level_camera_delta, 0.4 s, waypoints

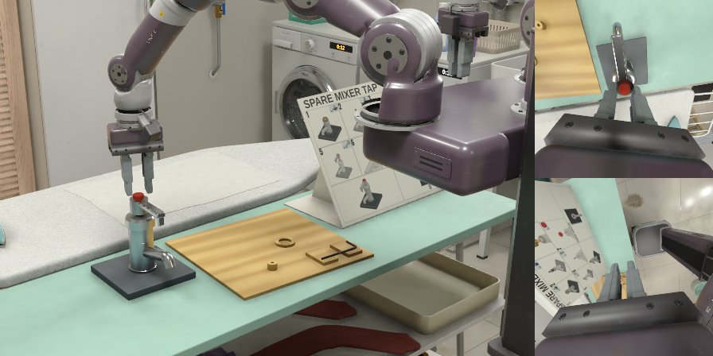R 391 402 1692, 1 100 0, 58 0 -82, 14. L -242 575 1478, 1 100 0, -95 1 -31, 27. Base. Camera 1621, 0 35 94, 100 0 0

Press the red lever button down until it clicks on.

R500500500 L500500500500500500473 B500500500
